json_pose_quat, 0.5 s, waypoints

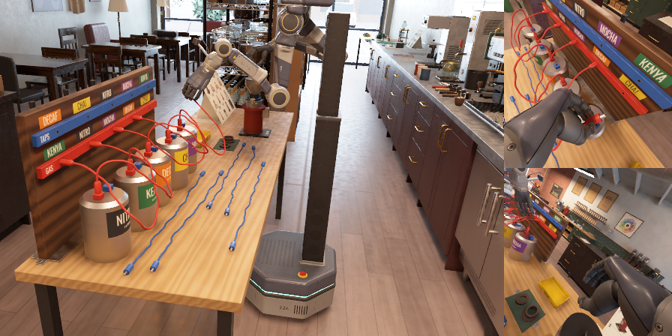R 289 -277 397, 37 30 -88, 78 41 47, 27, tips 15 26 124, 21 67 125, 4 68 126, -13 68 122, -27 70 110. L 472 285 350, 46 -47 -75, -32 -88 36, 10, tips 15 -37 123, 21 -62 125, 4 -62 125, -13 -62 120, -28 -58 110. Base. Camera -45 1987 734, 13 -92 -37, -99 -15 4
{"right": {"position": [0.289, -0.277, 0.397], "rotation": [0.085, 0.493, 0.835, 0.229], "gripper": 0.027, "thumb": [0.015, 0.026, 0.124], "index": [0.021, 0.067, 0.125], "middle": [0.004, 0.068, 0.126], "ring": [-0.013, 0.068, 0.122], "little": [-0.027, 0.070, 0.110]}, "left": {"position": [0.472, 0.285, 0.350], "rotation": [0.224, 0.929, -0.106, 0.274], "gripper": 0.010, "thumb": [0.015, -0.037, 0.123], "index": [0.021, -0.062, 0.125], "middle": [0.004, -0.062, 0.125], "ring": [-0.013, -0.062, 0.120], "little": [-0.028, -0.058, 0.110]}, "base": [0.000, 0.000, 0.000]}

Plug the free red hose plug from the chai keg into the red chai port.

{"right": {"position": [0.291, -0.276, 0.397], "index": [0.021, 0.068, 0.126], "middle": [0.004, 0.067, 0.126], "little": [-0.028, 0.069, 0.109]}, "left": {"position": [0.552, 0.288, 0.310], "rotation": [0.209, 0.953, 0.027, 0.219], "gripper": 0.000, "thumb": [0.017, -0.055, 0.115], "index": [0.020, -0.048, 0.121], "middle": [0.004, -0.056, 0.122], "little": [-0.028, -0.059, 0.110]}}
